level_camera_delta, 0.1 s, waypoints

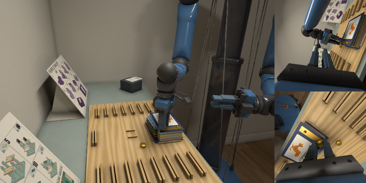R 113 403 672, 0 100 0, -50 0 -87, 24. L 293 279 636, -100 -4 8, -3 99 13, 16. Base. Camera 489, 0 36 93, 100 -1 0

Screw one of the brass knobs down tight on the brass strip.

R500502500500532500476 L500500499500501500500 B500500500
